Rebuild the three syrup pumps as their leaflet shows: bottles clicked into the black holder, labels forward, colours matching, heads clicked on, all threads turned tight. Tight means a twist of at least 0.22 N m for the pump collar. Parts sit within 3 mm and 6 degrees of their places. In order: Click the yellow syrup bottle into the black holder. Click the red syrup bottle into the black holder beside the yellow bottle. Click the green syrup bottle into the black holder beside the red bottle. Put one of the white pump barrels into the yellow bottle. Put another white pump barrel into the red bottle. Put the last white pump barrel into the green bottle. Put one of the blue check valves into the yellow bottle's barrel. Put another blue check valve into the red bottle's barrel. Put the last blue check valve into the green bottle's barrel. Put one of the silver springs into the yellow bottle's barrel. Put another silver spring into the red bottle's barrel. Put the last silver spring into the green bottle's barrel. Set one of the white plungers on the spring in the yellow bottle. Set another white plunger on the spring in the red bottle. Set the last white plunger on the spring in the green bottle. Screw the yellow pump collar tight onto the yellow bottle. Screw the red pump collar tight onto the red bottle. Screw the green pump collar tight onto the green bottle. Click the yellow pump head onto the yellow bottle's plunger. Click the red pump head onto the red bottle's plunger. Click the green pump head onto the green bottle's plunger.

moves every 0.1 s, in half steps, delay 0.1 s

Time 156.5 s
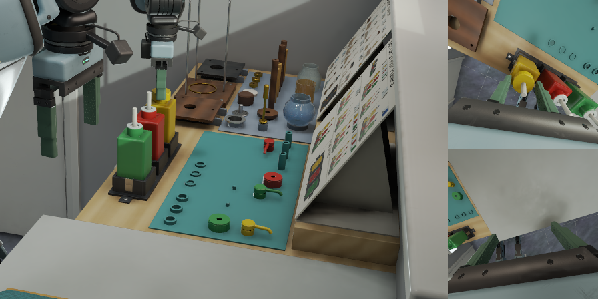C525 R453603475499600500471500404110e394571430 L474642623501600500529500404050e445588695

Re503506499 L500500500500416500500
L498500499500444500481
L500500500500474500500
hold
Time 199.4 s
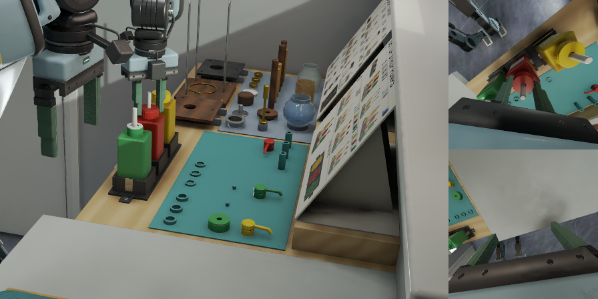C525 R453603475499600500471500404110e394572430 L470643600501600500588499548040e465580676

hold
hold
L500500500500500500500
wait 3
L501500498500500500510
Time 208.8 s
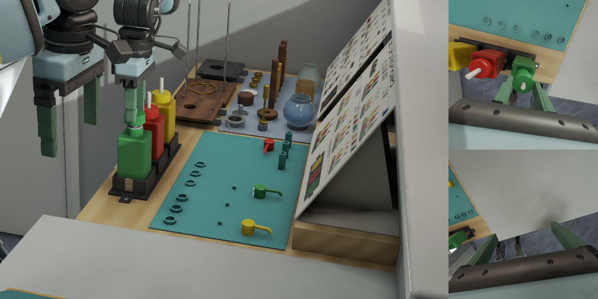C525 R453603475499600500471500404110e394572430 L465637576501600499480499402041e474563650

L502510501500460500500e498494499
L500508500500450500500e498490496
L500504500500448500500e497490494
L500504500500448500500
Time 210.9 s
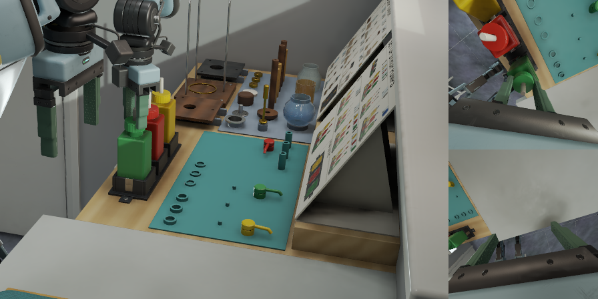C525 R453603475499600500471500404110e394572430 L465640576501600500543499410041e474561649

L501500498500610500500e507518504
L501500498500612500500
L499500497500612500500e505514503
L499500497500612500500
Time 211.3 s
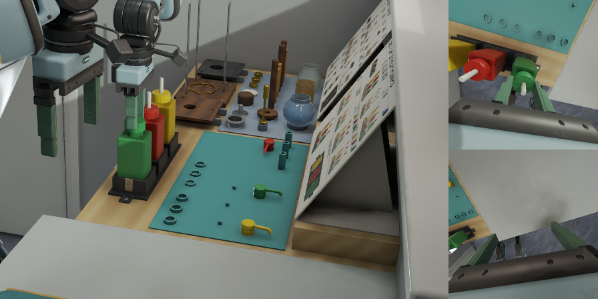C525 R453603475499600500471500404110e394572430 L465640576501600500473500404041e475564650

L499500497500612500500e504512500
L499500497500610500500
L499500497500610500500e504514500
L499500497500612500500
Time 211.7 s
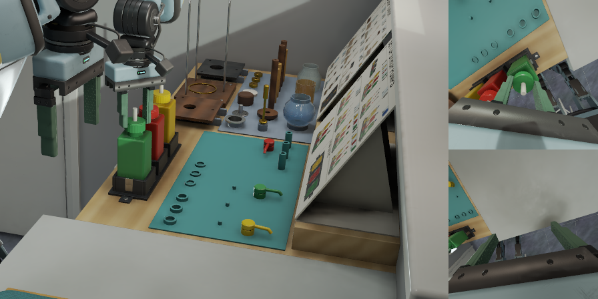C525 R453603475499600500471500404110e394572430 L465641576501600500411501455041e476567650

L499500497500610500500e504514500
L499500497500610500500
L499500497500612500500e503508499
L499500497500610500500
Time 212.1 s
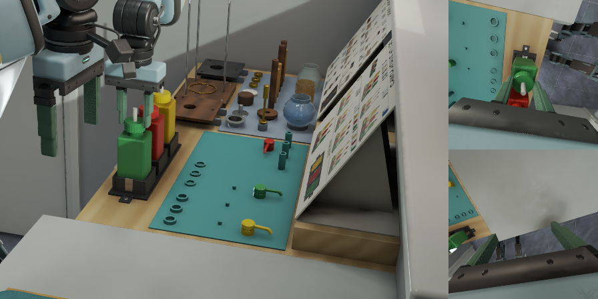C525 R453603475499600500471500404110e394572430 L465641576501600500410501544041e477570650

L499500497500610500500
L499500497499612502500e502510504
L499500497499610502500
L499500497500610500500
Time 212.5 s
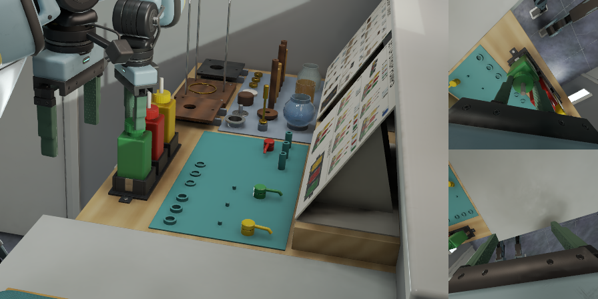C525 R453603475499600500471500404110e394572430 L465641576501600500462500593041e477572651

L499500497500612500500e503510499
L499500497500612500500
L499500497500610500500e502506501
L501500498500610500500
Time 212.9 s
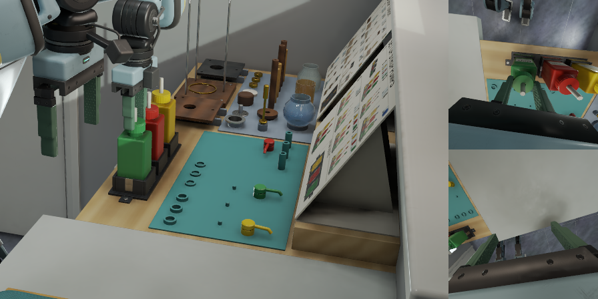C525 R453603475499600500471500404110e394572430 L465641576501600500551500586041e478575651

L501500498500610500500
L501500498500608500500e502510501
L501500498498590499500
L499500497498568499500
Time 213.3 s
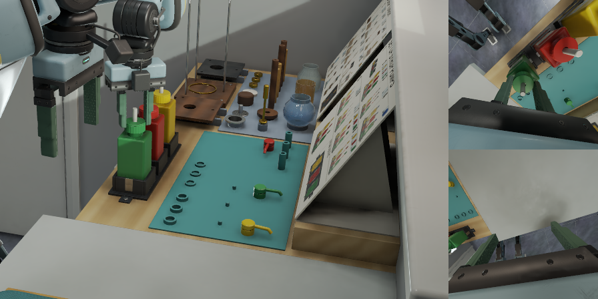C525 R453603475499600500471500404110e394572430 L465641576501600500596499527041e478578652

L499500497500538500500
hold
hold
L499500497498500499510
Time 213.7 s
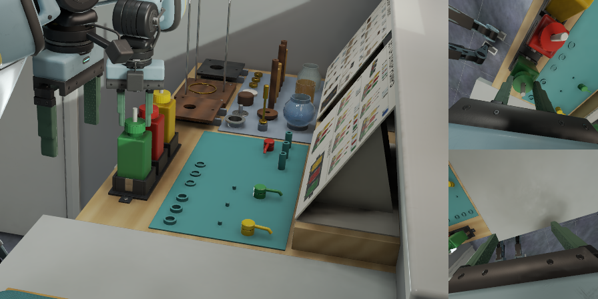C525 R453603475499600500471500404110e394572430 L465641576501600500599499510041e478578652

hold
hold
hold
L502500501500496500500
L502500501502474501500e499492502
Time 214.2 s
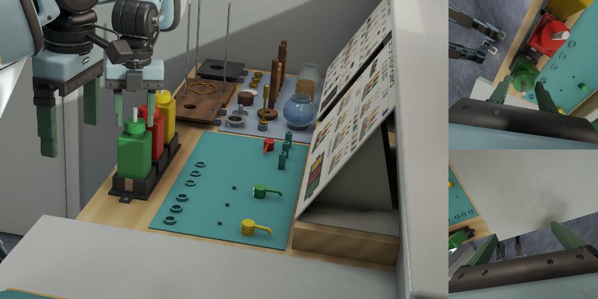C525 R453603475499600500471500404110e394572430 L465641576501600499599499510051e478578652

L500500500502448501500
L498500499500420500500
L500500500500400500500e498492499
L502500501500392500500
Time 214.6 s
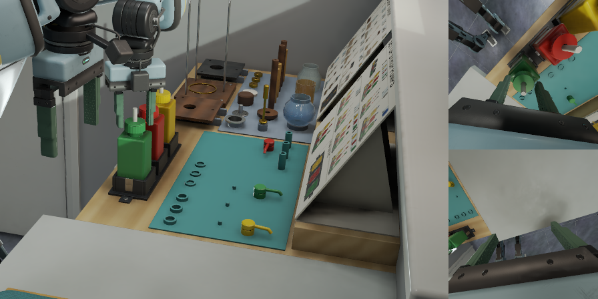C525 R453603475499600500471500404110e394572430 L465641576501600500585499553051e478577651

L500500500500390500500e498488496
L500500500500388500500
L500500500500388500500e497486501
L500500500500390500500
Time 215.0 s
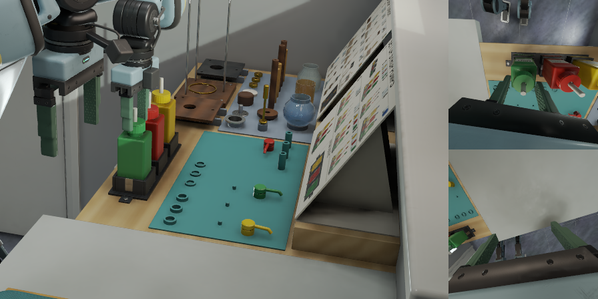C525 R453603475499600500471500404110e394572430 L465641576501600500528500596051e478575651

L500500500500390500500e497484498
L498500499500388500500
L500500500500390500500
L500500500500390500500e498492496
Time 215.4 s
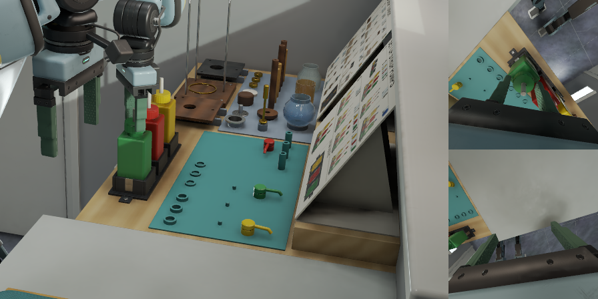C525 R453603475499600500471500404110e394572430 L465641576501600500448501586051e477572651

L500500500500388500500
L500500500500390500500e496482500
L500500500500390500500
L500500500500388500500
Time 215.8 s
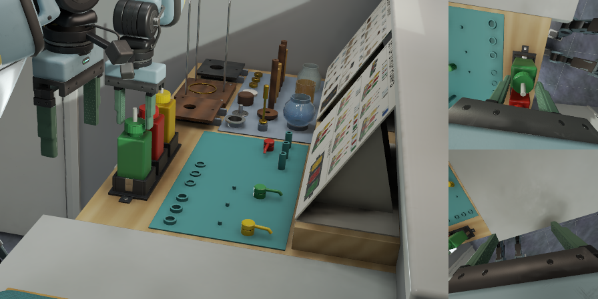C525 R453603475499600500471500404110e394572430 L465641576501600500400501510051e476569650

L500500500500388500500e497486498
L500500500500390500500
L500500500500390500500e496484495
L500500500499390502500
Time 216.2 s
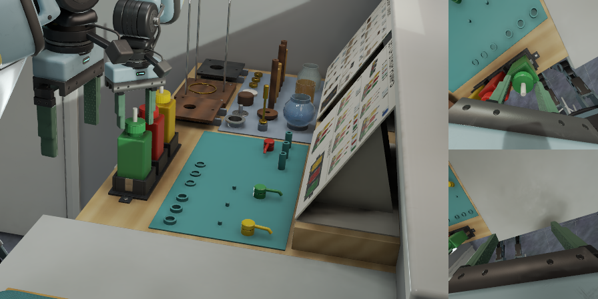C525 R453603475499600500471500404110e394572430 L465641576501600500419501441051e476567650

L500498500500392500500e496484500
L499500502500410500500
L500500500500434500480
L500500500500462500500
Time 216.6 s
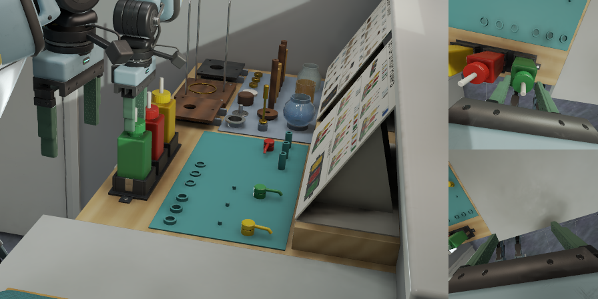C525 R453603475499600500471500404110e394572430 L465641576501600500482500402051e475564649

hold
hold
L500500500500504500500
L500500500500526500500e498496499
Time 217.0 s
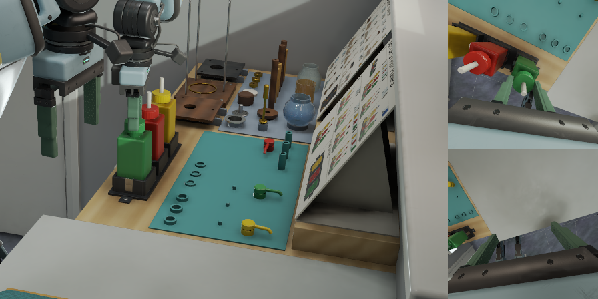C525 R453603475499600500471500404110e394572430 L465641576501600500499500400041e475564649

L500500500500554500500
L500500500500582500500
L500500500500600500500
L498500499500610500500e504514500
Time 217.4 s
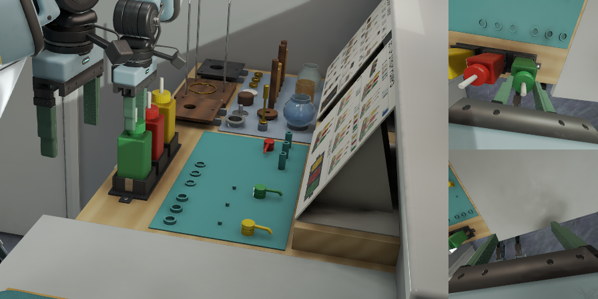C525 R453603475499600500471500404110e394572430 L465641576501600500454500411041e476566650

L500500500500612500500
L501500498500612500500e503510502
L501500498500612500500
L500500500500612500500
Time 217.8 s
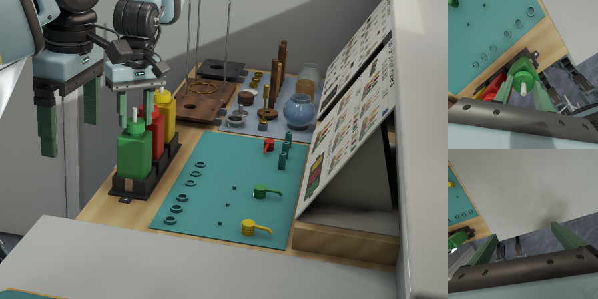C525 R453603475499600500471500404110e394572430 L465641576501600500407500464041e476568650

L500500500500612500500e502510504
L500500500500612500500
L501500498500612500500
L501500498500612500500e503512502
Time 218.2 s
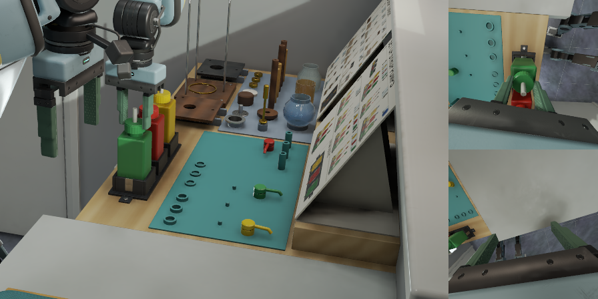C525 R453603475499600500471500404110e394572430 L465641576501600500411501546041e477571651

L501500498500612500500
L501500498500612500500e502506501
L501500498500612500500
L501500498500612500500
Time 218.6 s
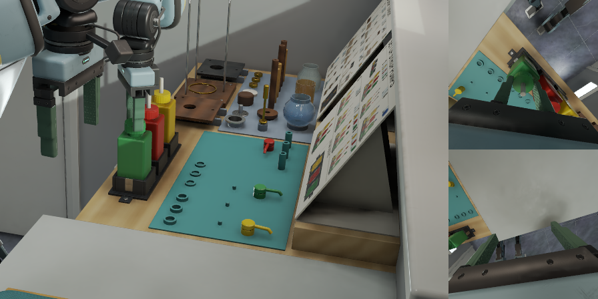C525 R453603475499600500471500404110e394572430 L465641576501600500485500599041e478574651

L501500498500612500500e502506501
L501500498500614500500
L501500498500612500500
L501500498500612500500e502508501
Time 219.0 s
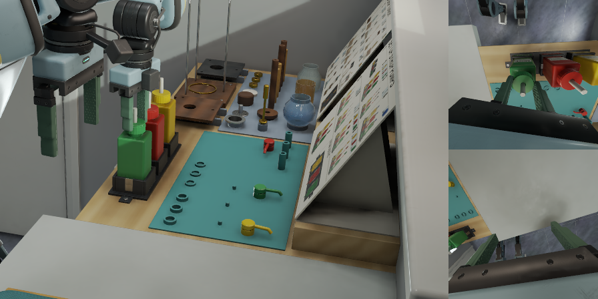C525 R453603475499600500471500404110e394572430 L465642576501600500555500584041e478576651

L501500498500608500500
L499500497500592500500
L501500498500568500500
L501500498497538501500e499500502
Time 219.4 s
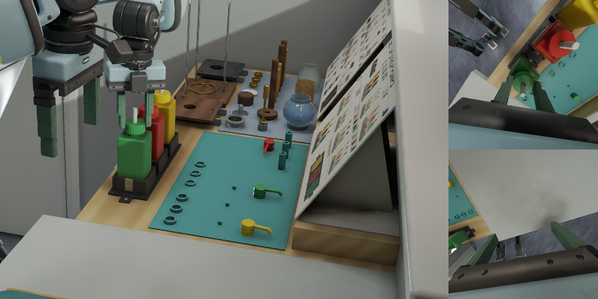C525 R453603475499600500471500404110e394572430 L465642576501600500598499522041e478578651

hold
L499500497500502500500
hold
hold
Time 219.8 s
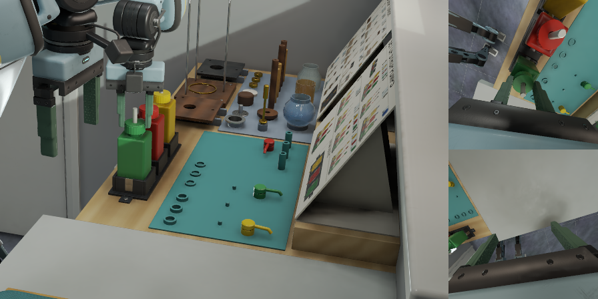C525 R453603475499600500471500404110e394572430 L465642576501600500600499504041e478578651

L500500500500500500500
hold
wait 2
L500500500500500500510
L500500500500500500509
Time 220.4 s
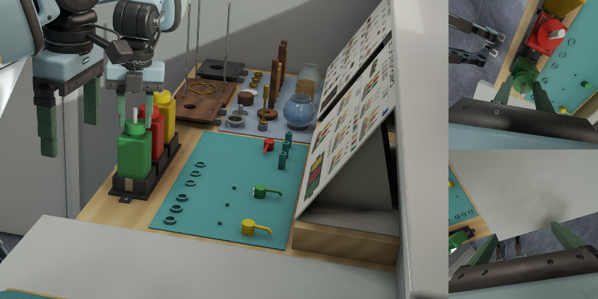C525 R453603475499600500471500404110e394572430 L465642576501600500600499504049e478578652

L500500500500498500500
L500500500500478500500
L499500497500452500500
L499500497500424500500
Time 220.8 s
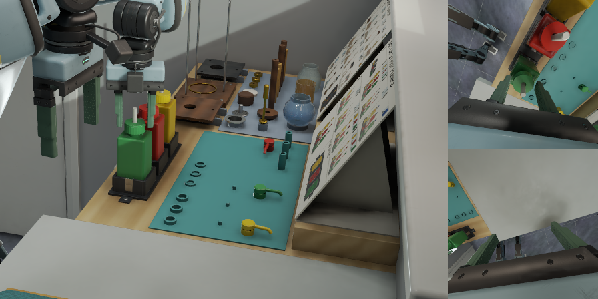C525 R453603475499600500471500404110e394572430 L465642576501600500598499521050e478578651

L500500500500400500500e497488501
L500500500500390500500
L500500500500388500500
L500500500500386500500e498492499
